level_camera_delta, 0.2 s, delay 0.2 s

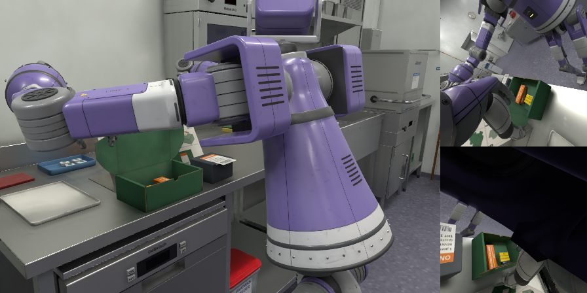R -148 229 1200, -24 95 -19, 13 -16 -98, 58, tips 15 11 124, 21 83 125, 4 83 125, -13 84 122. L -341 242 939, -7 93 36, -94 6 -33, 57, tips 15 -11 124, 21 -83 125, 4 -83 125, -13 -84 122. Base. Camera 1344, 0 26 97, 100 -1 0

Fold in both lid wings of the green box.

R501501501500500500501i500500500m500500500r500500500 L508487546492533490501t500500500i500501500m500500500r500500500 B500500500
